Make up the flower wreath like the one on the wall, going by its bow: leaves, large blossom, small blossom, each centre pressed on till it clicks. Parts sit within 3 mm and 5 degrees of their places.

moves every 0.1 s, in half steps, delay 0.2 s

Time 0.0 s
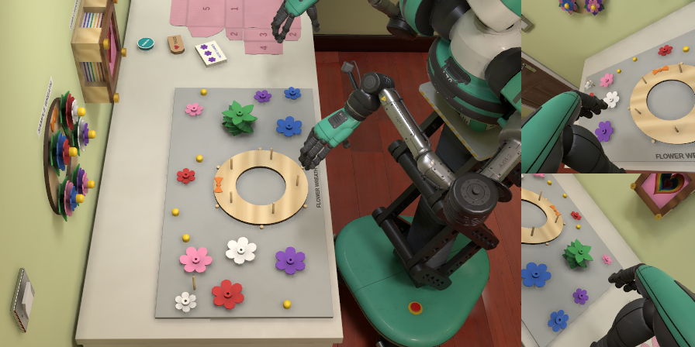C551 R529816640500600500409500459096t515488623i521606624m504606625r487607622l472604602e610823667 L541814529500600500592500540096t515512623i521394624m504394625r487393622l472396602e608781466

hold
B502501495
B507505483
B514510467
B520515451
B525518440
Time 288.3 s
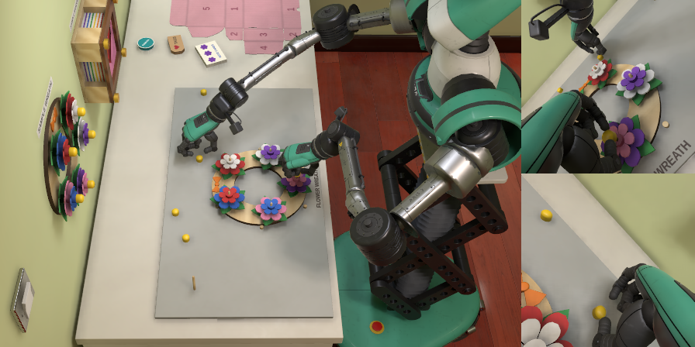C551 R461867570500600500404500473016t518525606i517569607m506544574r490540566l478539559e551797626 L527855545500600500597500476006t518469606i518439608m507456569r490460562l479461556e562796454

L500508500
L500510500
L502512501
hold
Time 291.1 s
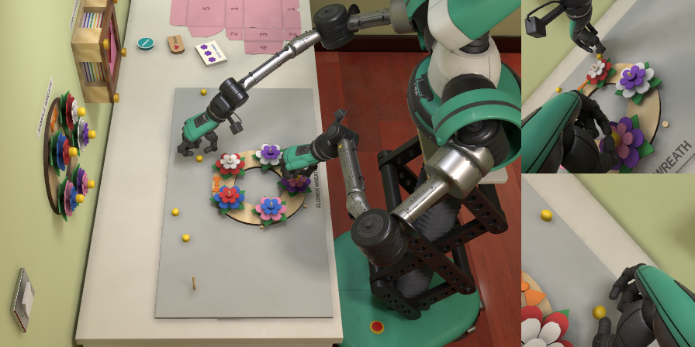C551 R461866570500600500404500473016t518525606i517569607m506544574r490540566l478539559e551797626 L527857546500600500597500475000t517463606i520448607m506457574r490460566l478461559e563797454

L501530498t501497501
L500532496
L500530496e499502502
hold
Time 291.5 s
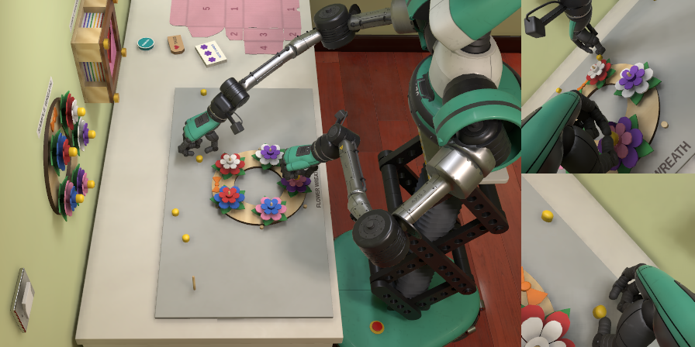C551 R462866570500600500404500473016t518525606i517569607m506544574r490540566l478539559e551797626 L527857546499600501597502475000t517463604i519448606m506457574r490460566l478461559e563797454

Lt501499501i500501501
R496504500t500502500i500497500 L500526496t502495499i501504499m500500498r500500499l501500499
R497516498t500505500i500495500 L500510496t501499500i500499500m500500499
R497530498 L498492495t500505502i498490502l501500500
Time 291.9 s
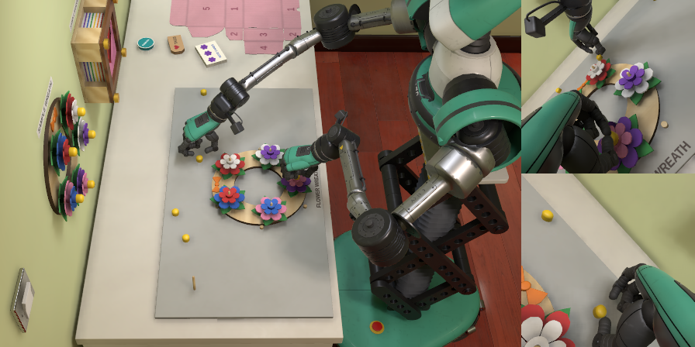C551 R462867570500600500404500473016t518526606i517568607m506544574r490540566l478539559e551797626 L527857546499600501597501475000t517464604i520448605m506457574r490460566l479461559e562797454

R498526499i501495500 L485482489t500510503i498483503m500500501r499500500l500500501
R501512498i501495500 L470476481t500510502i498485502
Rt500501500i501495500 L451484468500498500500t500508502r500500501
Rt500502500i500495500 L434494458500496500500t500504500i499497500
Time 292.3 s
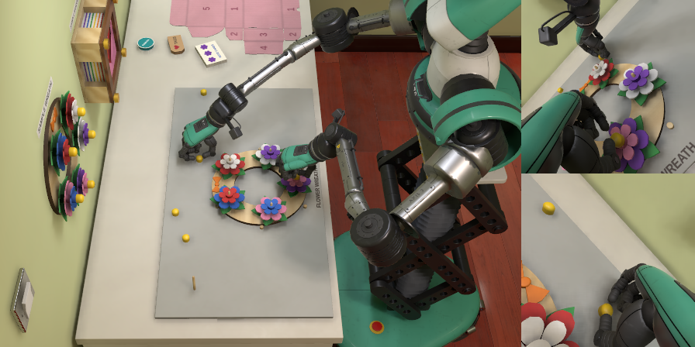C551 R461871570500600500404500473008t518531606i518562608m506544574r490540566l478539559e551799624 L524854543500600500597500476010t517471606i518434608m506457574r490460566l479461559e562795453

R500500500t500499500i500499500 L418502450500494500500e502478485
Rt500500499i500499499m500500498r500500498l500500499 L409506445e500478488
Rt500503499i500498499m500500497l500500498 L406508443500496500500e499484493
Rm500500497r500500497 L408510444500494500500e498490499
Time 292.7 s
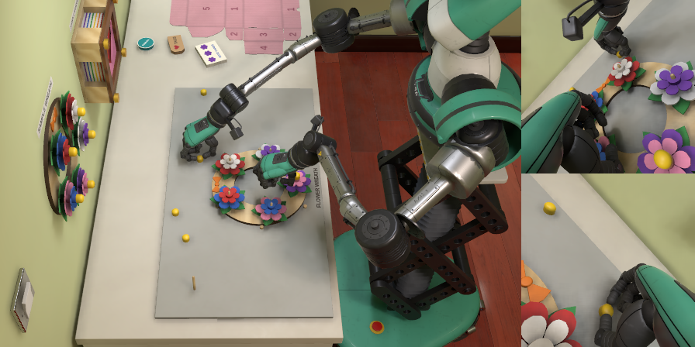C551 R461871569500600500404500473007t517530606i518560608m506544574r490540565l478539559e551799624 L507854533500600500598500479016t517475606i517431608m506457574r490460566l479461560e563790450

Rt500502500m500500497r500501498l501501498 L409512445499494502500e493492505
L412514444499496502500e488492509
Ri501497498r500501499 L412518444500496500500
L408516444502494501500
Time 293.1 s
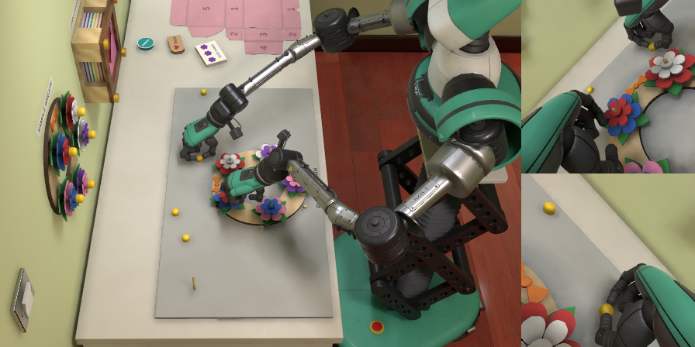C551 R461871569500600500404500473006t517531607i518561608m506544570r490541562l479540556e551799624 L488857522501600500598499482016t517475606i517431608m506457574r490460566l479461560e561788451

L409518445501494503500
R500500500 L411518446499494502500
R500492500 L423520453
R500480500 L436518459499496502500
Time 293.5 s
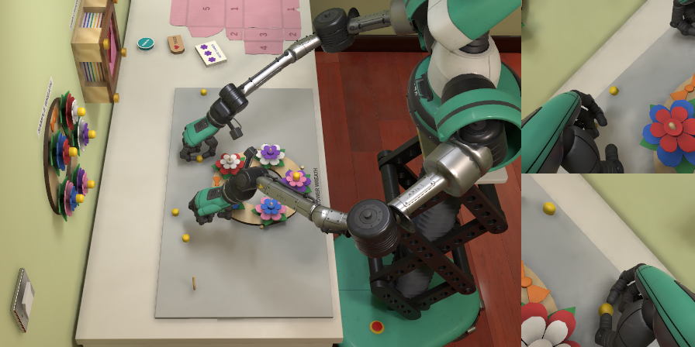C551 R461871569500600500404500473006t517531607i518561608m506544569r490541562l479540556e551799624 L468861510501600500599499486016t517475606i517431608m506457574r490460566l479461560e557789457

R503462499 L453516469
R511450497e497478526 L468514480
R526442490e501476535 L484510491
R545442481e506482538
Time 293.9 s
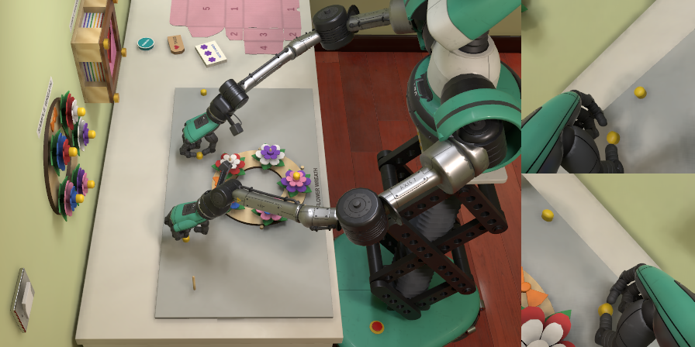C551 R462864569500600500404500473006t517531607i518560608m506544569r490541562l479540556e551796627 L456864503500600500599500488016t517475606i517431608m506457574r490460566l479461560e553791464

R562450475e511490538
R571464471e512496532
R571482471e511502525
R560496474
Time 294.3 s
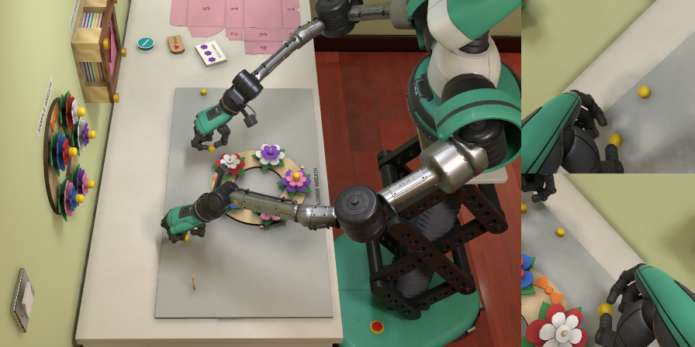C551 R474854564500600500404499473006t517531607i518560608m506544569r490541562l479540556e553794635 L456865503500600500599500488016t517475606i517431608m506457574r490460566l479461560e553791465

R542512482
R524518490
R509516496
hold
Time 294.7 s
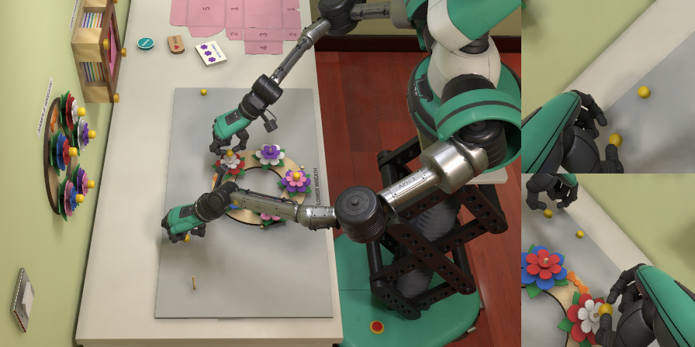C551 R484855560500600500404500473006t517531607i518560608m506544569r490541562l479540556e555795637 L456865503500600500599500488016t517475606i517431608m506457574r490460566l479461560e553791465

R500500500
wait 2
R496500503
R495502504
R496502503
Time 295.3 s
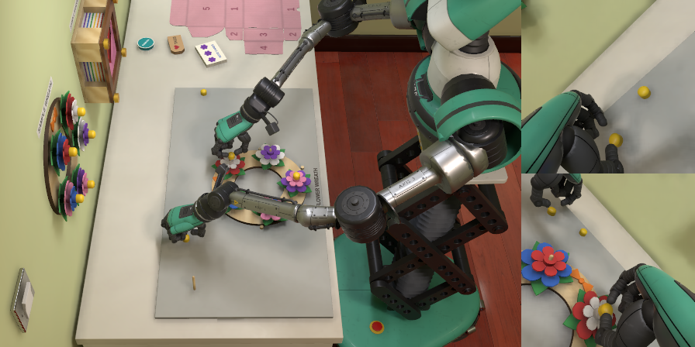C551 R484856560500600500404500473006t517531607i518560608m506544569r490541562l479540556e555796637 L456865503500600500599500488016t517475606i517431608m506457574r490460566l479461560e553791465

R499506502t500502498i500497500
R500508500
R500508500
R500508500
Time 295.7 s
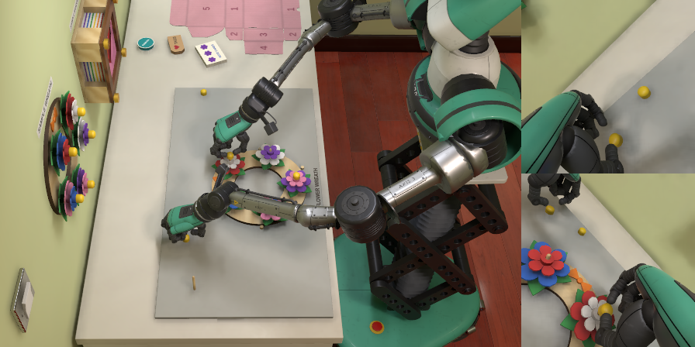C551 R483857560500600500404500473006t518531606i518561608m506544569r490541562l479540556e555796637 L456865503500600500599500488016t517475606i517431608m506457574r490460566l479461560e553791465

R500510500
R500508500
hold
hold
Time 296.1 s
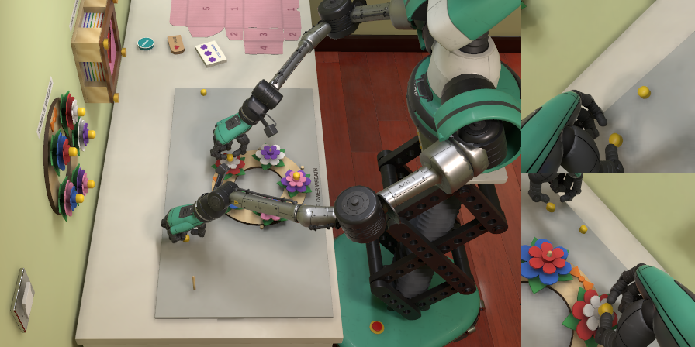C551 R483859560500600500404500473006t518532606i518561609m506544569r490541562l479540556e555797636 L456865503500600500599500488016t517475606i517431608m506457574r490460566l479461560e553791465

R500502500t500501500i500498499
Rt499500500i500499500
Rt500499500i500501500
R500498500t500498500i500502500
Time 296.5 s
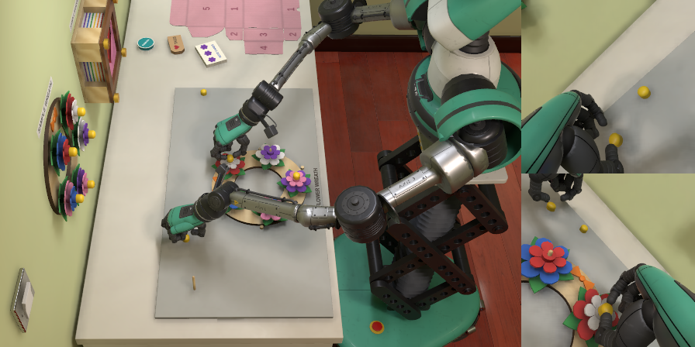C551 R483859560500600500404500473006t518532606i518561609m506544569r490541562l479540556e555797636 L456865503500600500599500488016t517475606i517431608m506457574r490460566l479461560e553791465

R500490500t500497501i500503500
R500480500t500498500i500504500m500500501
R502484501t500500499m500500503r500500502l500500502
Rt500501499i500501499m500500504
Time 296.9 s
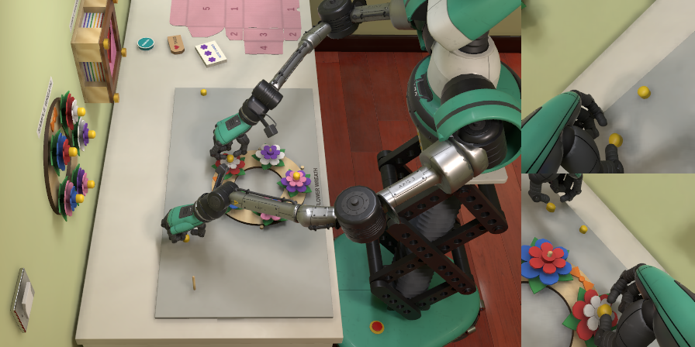C551 R483858560500600500404500473010t518529607i518564609m506544569r490541562l479540556e555796637 L456865503500600500599500488016t517475606i517431608m506457574r490460566l479461560e553791465

Rt500501500r500499503
Rm500500502l500499501
Rt500502501i500497500r500499502l500499502
R501500498t500504500i500495500
R501502498t500504500i500495500
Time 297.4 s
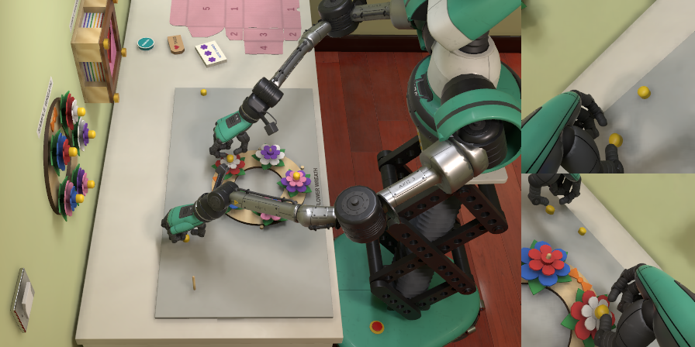C551 R483857560500600500404500473009t518530606i518565608m506543574r491540565l479540558e555796637 L456865503500600500599500488016t517475606i517431608m506457574r490460566l479461560e553791465

R500504500t500503500i501495500
Rt500502500i501495500
R500502500t500502500i501495500
R500504500t500502500i500495500
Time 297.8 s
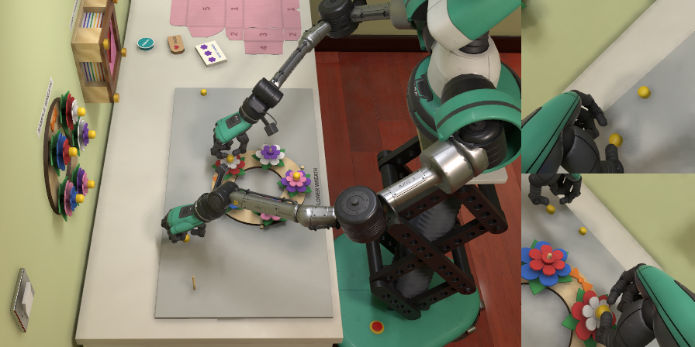C551 R483857560500600500404500473002t518534607i518559608m506543574r491540566l479539560e555796637 L456865503500600500599500488016t517475606i517431608m506457574r490460566l479461560e553791465

R500508500t500503500i500495500
R500510500t500503500
R502516501
R502524501t500503500
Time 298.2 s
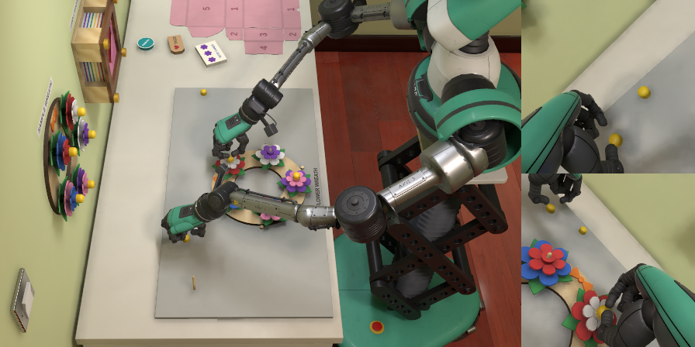C551 R483858560500600500404500473000t517536607i519554608m507543574r491540566l479539560e555797636 L456865503500600500599500488016t517475606i517431608m506457574r490460566l479461560e553791465

R502528501t500503500
R503530502
R503530502i500499501
Rt500502502
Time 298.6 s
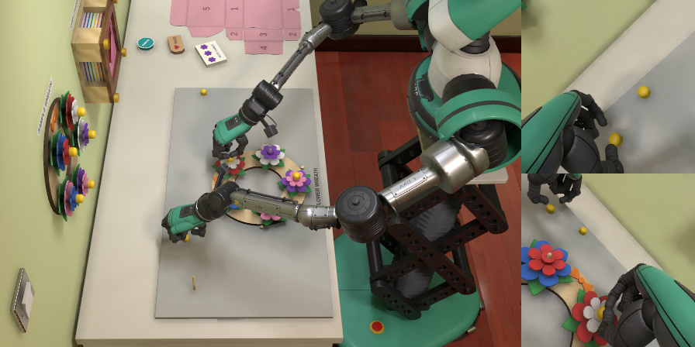C551 R483859560499600499404499473000t517539605i519552607m507543574r491540566l479539560e555797636 L456865503500600500599500488016t517475606i517431608m506457574r490460566l479461560e553791465

R503530504
hold
Rt500497502i499501502
R503526504t501501500i500498500r499500499l500500499 L496504500t500497500i500503500
R504510505t501498501i500502501 L497518498t500495500i500505500
R503492506t500492503i498511502r500501500e498488508 L497530498501498498500
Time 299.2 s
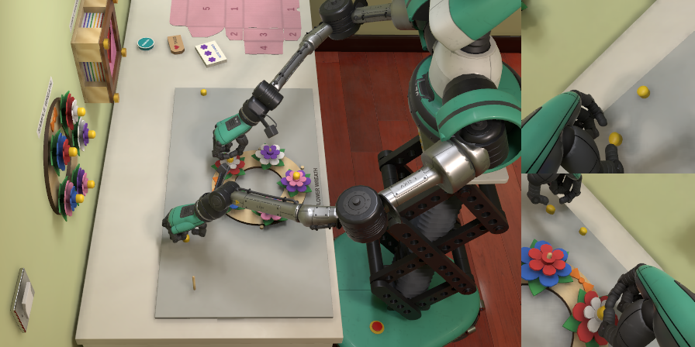C551 R483859560499600499404499472000t517539604i519552606m507543574r490540566l479539560e555798636 L456865503500600500599500488015t517474606i517432608m506457574r490460566l479461560e553791465

R498484520t500489502i498516502r500500501l500500501 L498524499i500505500
R490484538t500488502i498514501 L500510500i501505500
R485492556499502502500t500492502 Lt500499500i501505500
R481500572499504502500t500496500 L502500501t500498500i501505500
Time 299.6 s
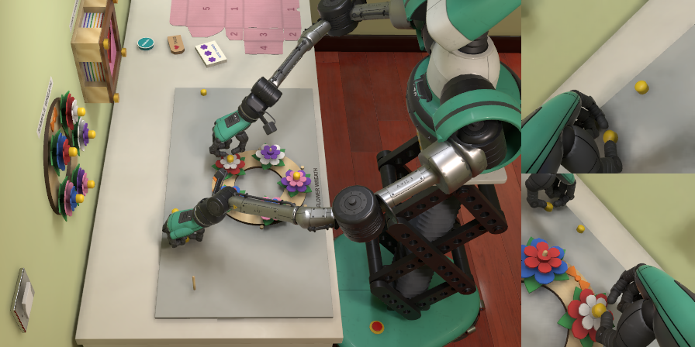C551 R482857564500600500404500473010t517530606i518566608m506543574r490540566l478539560e556795639 L455870503500600500599500489008t517470606i518437608m506457574r490460566l479461560e553793467

R475506585500506500500 Lt501500500i500501499
R471508594 Lt500500499i500502498m500500499r500500498l500500499
R470508598500504500500e519482536 Lm500500497r500500497l500500498
R472510599500506500500 Lt500498499i500503499l500500497
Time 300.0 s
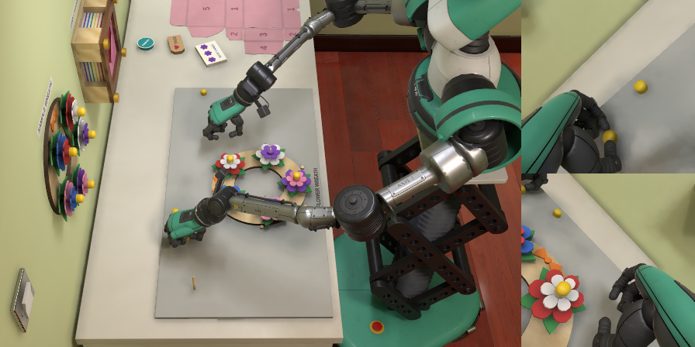C551 R477858581500600500403500476015t517526606i517568608m506543574r490540566l478539560e560794647 L456870503500600500599500489007t517470606i518440608m506457574r490460566l479461560e553793467

R471510596500506500500 Lm500500497r500500497
R471512596500504500500 Ll500499498
R471512596500504500500 Lm500500498
R471514596500506500500
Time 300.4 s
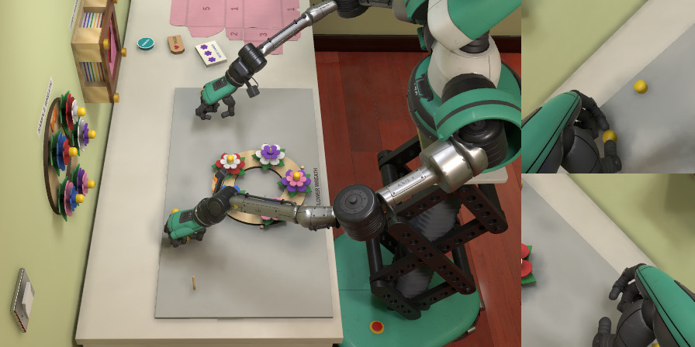C551 R471860602500600500402500479015t517526606i517568608m506543574r490540566l478539560e564791653 L456870503500600500599500489006t517469606i518440608m506457570r490460562l478461557e553793467

R472516595500506500500
R473516593500504500500e500494504 L501500498
R476516583500504500500e498498499 L503492499
R479514571e496500495 L508482502
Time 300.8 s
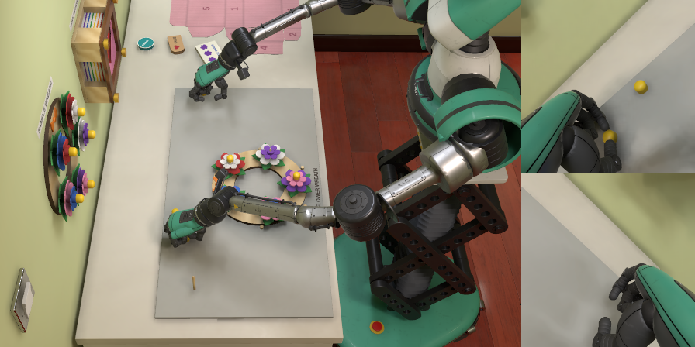C551 R466863623500600500401500483016t517526606i517568608m506543574r490540566l478539560e565790655 L456869503500600500599500489006t518469606i518440608m506457569r490460562l478460556e553793467

R485514551499504502500 L523470508e510480466
R489512535 L542468515e516478454
R495506518 L561464523
L576466529
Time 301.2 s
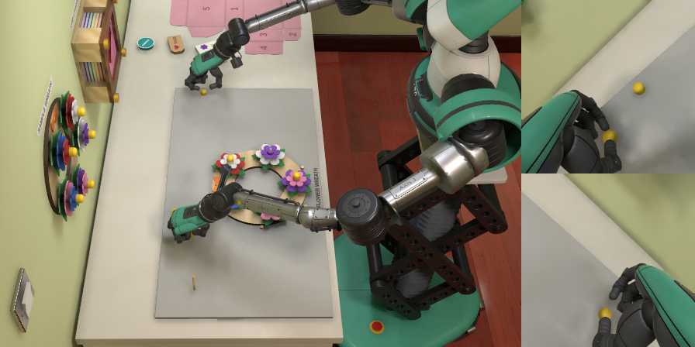C551 R462866635500600499401500485016t517526606i517568608m506543574r490540566l478539560e564791653 L461864504500600500599500489006t518469606i518440608m506457569r490460562l478460556e555790460

L585466532
L592468533
L593474534
L592476536e527490467
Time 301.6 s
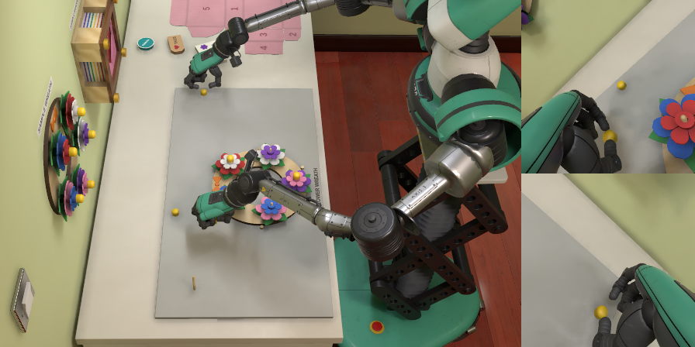C551 R462867636500600499401500485016t517526606i517568608m506543574r490540566l478539560e564791653 L478857510500600500599500489006t518469606i518440608m506457569r490460562l478460556e562788449

L594480537e525492472
L594484537e522496478
L585490532e518502485
L570496526e512504491
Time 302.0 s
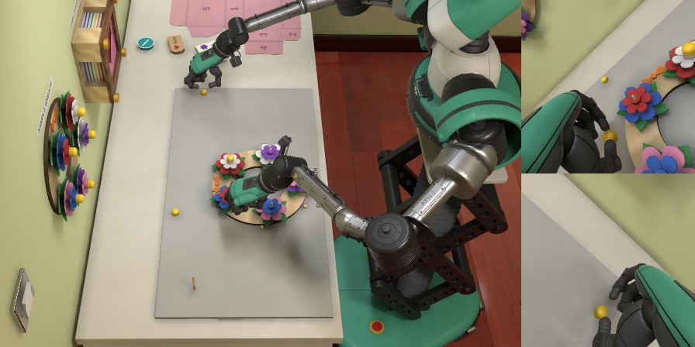C551 R462867636500600499401500485016t517526606i517568608m506543574r490540566l478539560e564791653 L498853518500600500599500489006t518469606i518440608m506457569r490460562l478460556e568786443

L551508519
L533514511
L517510507500500500500
hold
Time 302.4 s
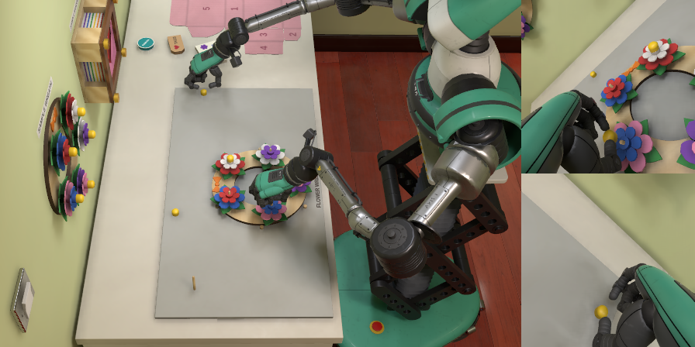C551 R462867636500600499401500485016t517526606i517568608m506543574r490540566l478539560e564791653 L510854522500600500599500489006t518469606i518440608m506457569r490460562l478460556e570788442

hold
hold
L497500501
L496502503
L497504501
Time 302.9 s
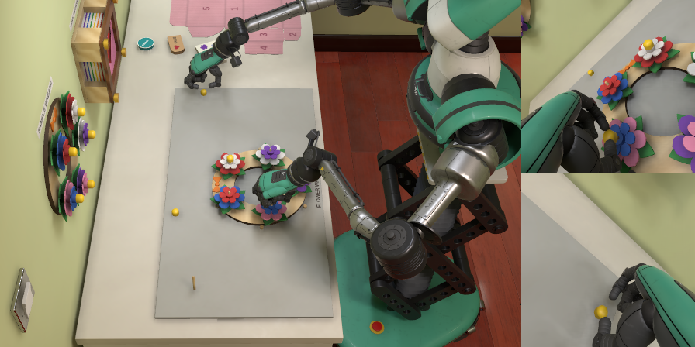C551 R462867636500600499401500485016t517526606i517568608m506543574r490540566l478539560e564791653 L511854522500600500599500489006t518469606i518440608m506457569r490460562l478460556e570788442

L500506500
L500508500
L500508500
L500510500
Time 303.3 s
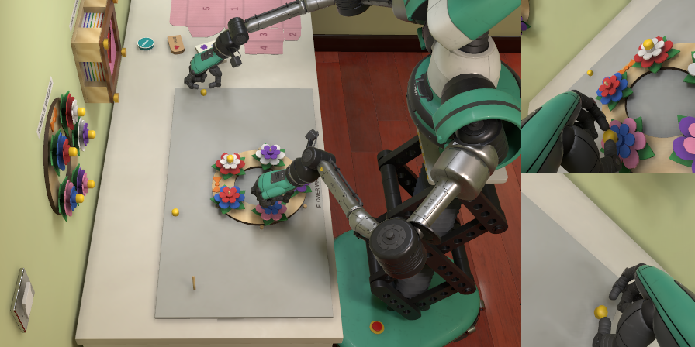C551 R462867636500600499401500486016t517526606i517568608m506543574r490540566l478539560e564791653 L510855522500600500599500489006t518469606i518440608m506457569r490460562l478460556e570789443

L500510500
L502508501
hold
hold
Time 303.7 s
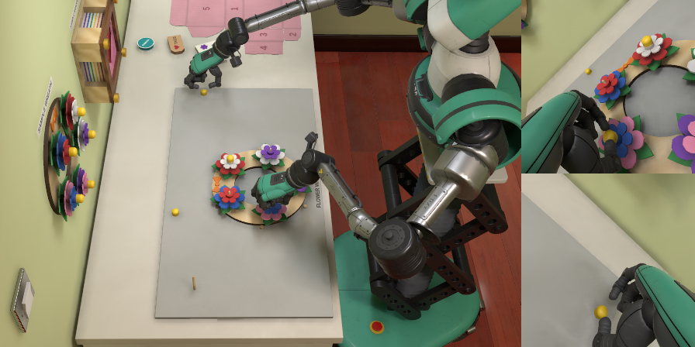C551 R462867636500600499401500486016t517526606i517568608m506543574r490540566l478539560e564791653 L510857522500600500599500489006t518469606i518440608m506457569r490460562l478460556e570790443

Li500502499
L500502500t500499500i500501500
L500500500t500501500i500499500
L500498500t500502500
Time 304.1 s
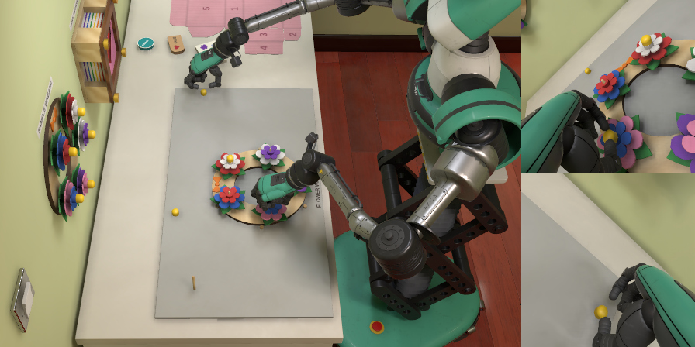C551 R462867636500600499401500485016t517526606i517568608m506543574r490540566l478539560e564791653 L510858522500600500599500489006t518469606i518439608m506457569r490460562l478460556e570790443

L500488500t500503500i500498500
L500480500t500501500i500497500m500500501r500500501l500500501
L501484498m500500502r500500502l500500502
Lt500499500m500500504
